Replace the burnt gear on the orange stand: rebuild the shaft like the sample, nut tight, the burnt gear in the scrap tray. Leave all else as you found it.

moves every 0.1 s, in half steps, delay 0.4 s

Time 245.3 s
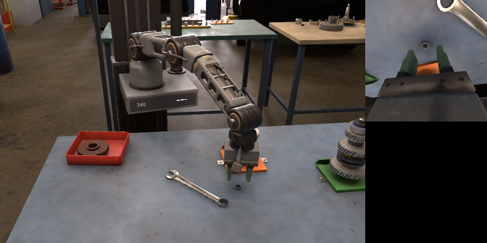C528 R543649442500600500400500509045e500571510

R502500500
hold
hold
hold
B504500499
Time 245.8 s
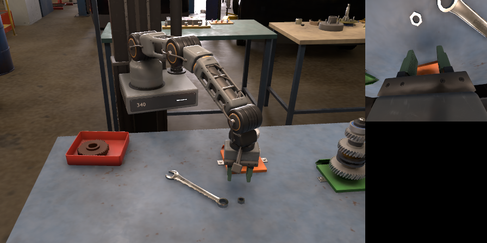C528 R543649442500600500400500509045e500571510

B516500496
B529500493
R501504494 B535500490
B527500492
B512500496
hold
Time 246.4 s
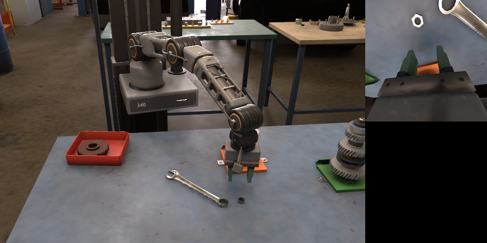C528 R543648440500600500400500510045e501571508

hold
hold
hold
hold
R500512500500500500486
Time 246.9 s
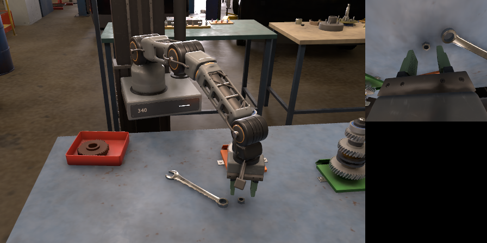C528 R543649427500600500401500512045e502572496

R500524500500498500500
R500534500
R500534500
R500530500
R500520500
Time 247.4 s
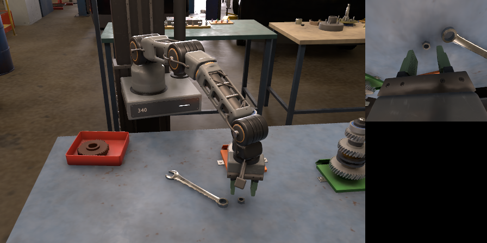C528 R543651427500600500401500511045e502573496

R498510500
R498502498
hold
hold
R500502500500500500482
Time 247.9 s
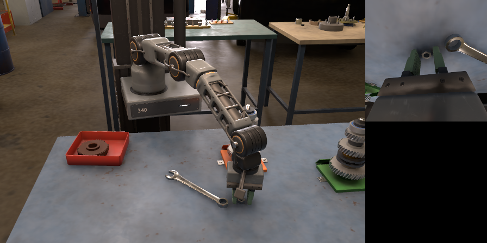C528 R543658427500600500401500511031e503578496

hold
hold
hold
hold
hold
